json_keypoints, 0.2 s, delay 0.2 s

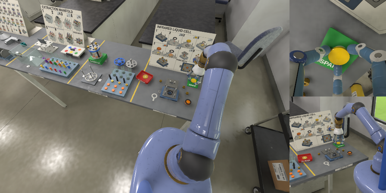R 635 -97 24, -1 1 -100, -13 -99 -1, 38, tips 0 -24 147, 24 14 147, -25 14 147. Base. Camera 8 164 702, 52 10 -85, 18 -98 0
{"arm": {"points": [636.3, -98.6, 143.7, 639.0, -68.1, 24.1, 631.5, -125.7, 23.4], "thumb": [0.0, -24.3, 147.1], "index": [24.5, 14.1, 146.7], "middle": [-24.6, 14.5, 146.9]}, "base": [0.0, 0.0, 0.000]}

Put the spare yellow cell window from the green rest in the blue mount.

{"arm": {"points": [636.3, -98.7, 143.5, 637.8, -76.8, 23.8, 632.5, -117.3, 23.3], "thumb": [0.0, -14.1, 142.2], "index": [7.8, 4.7, 140.4], "middle": [-9.6, 5.5, 140.9]}, "base": [0.2, 0.1, 0.000]}
